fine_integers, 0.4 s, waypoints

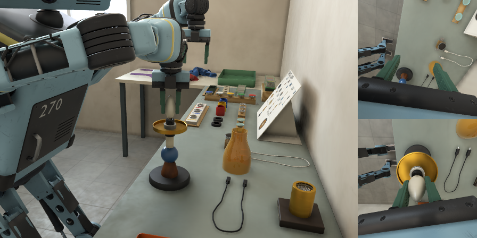R 417 105 252, 0 -1 -100, 97 25 -1, 33. L 426 431 362, 1 0 -100, 100 8 1, 74. Base. Camera 656 -735 529, -23 91 -33, 97 25 2
41693,10547,25192,19202,24853,-118,3271,42608,43051,36167,21306,22980,68,7424,0,0,0

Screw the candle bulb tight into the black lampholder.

41690,10789,25119,28370,13480,20,2773,42575,43097,36083,21210,22933,-102,7424,-4,1,2
